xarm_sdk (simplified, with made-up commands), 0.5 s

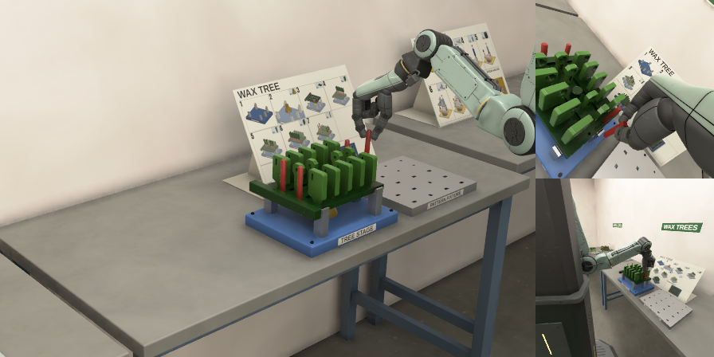R 280 -479 186, 4 -4 -100, 74 -67 5, 0, tips 19 41 148, 22 68 150, 8 54 76, -13 51 68. Base. Camera 1071 1332 863, -26 -89 -38, -96 28 2
arm.set_servo_cartesian([280.3, -479.2, 186.3, 176.9, 0.3, 47.8])
arm.set_gripper_position(2)
arm.move_thumb(19.5, 41.4, 148.2)
arm.move_index(21.7, 67.6, 149.7)
arm.move_middle(8.4, 53.9, 75.9)
arm.move_ring(-13.3, 51.3, 67.7)
base.move(0.0, 0.0, 0.0)

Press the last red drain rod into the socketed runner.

arm.set_servo_cartesian([299.2, -457.1, 172.2, 177.5, 0.0, 49.8])
arm.set_gripper_position(0)
arm.move_thumb(20.3, 50.1, 145.8)
arm.move_index(22.7, 59.0, 146.8)
arm.move_middle(8.3, 54.0, 76.0)
arm.move_ring(-13.3, 50.5, 68.1)
base.move(-0.2, 0.1, 0.0)
